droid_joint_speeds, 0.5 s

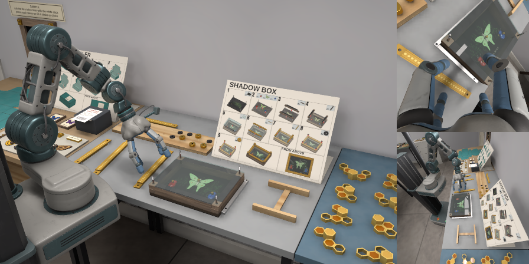R joints -90 82 19 129 33 24 157, 395 38 84, 13 -49 -86, -97 -26 0, 108, tips 0 -53 163, 72 0 163, 0 74 163, -72 0 163. Torso joints 576. Base. Camera -345 -940 846, 62 62 -48, 69 -72 -4

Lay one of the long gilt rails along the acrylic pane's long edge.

[0.00, 0.00, 0.00, 0.00, 0.00, 0.00, 0.00, 0.56, 0.000, 0.019, -0.009, -0.029, 0.000, -0.002, 0.000, -0.027, -0.001, 0.028, 0.000, -0.002, 0.000, 0.000, 0.000, 0.000]
